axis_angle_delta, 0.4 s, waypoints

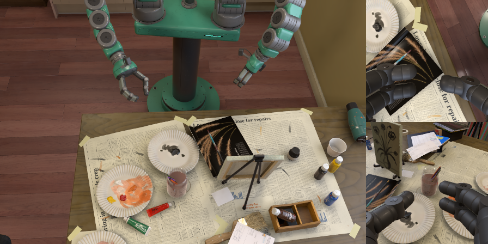R 780 -149 322, 70 58 -41, 67 -73 11, 30, tips 0 -24 145, 12 22 146, -12 22 146. L 607 235 242, 14 -46 -88, -92 28 -29, 25, tips 0 23 129, 12 -19 130, -12 -19 130. Camera 1603 33 1365, -56 -1 -83, -7 100 3

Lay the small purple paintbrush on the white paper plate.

right position: 10.5 8.0 -2.1; rotation: -0.81 -0.50 -0.29 6.7; gripper: 3.4; thumb: 0.0 -0.2 0.0; index: 0.0 0.3 0.1; middle: 0.0 0.3 0.1
left position: 4.1 -4.9 -4.9; rotation: 0.67 -0.22 -0.71 26.1; gripper: 2.4; thumb: 0.0 -0.1 0.0; index: 0.0 -0.1 0.1; middle: 0.0 -0.1 0.1
